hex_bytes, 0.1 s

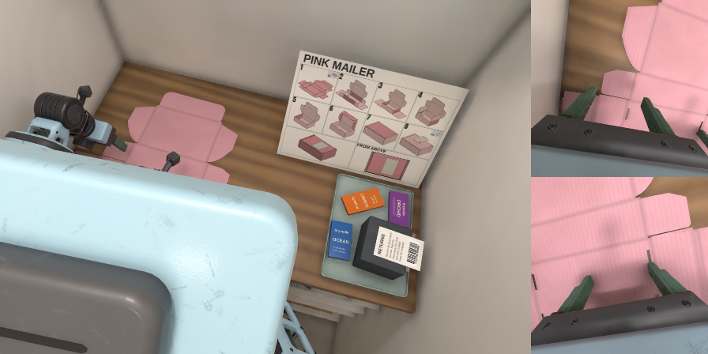R -194 897 385, 9 93 35, 97 0 -25, 96. L -371 848 505, 12 97 22, 96 -7 -26, 80. Base. Camera 915, 6 90 44, 100 -6 0

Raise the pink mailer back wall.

8008008008008008002098147F48638127EA80046D800800800
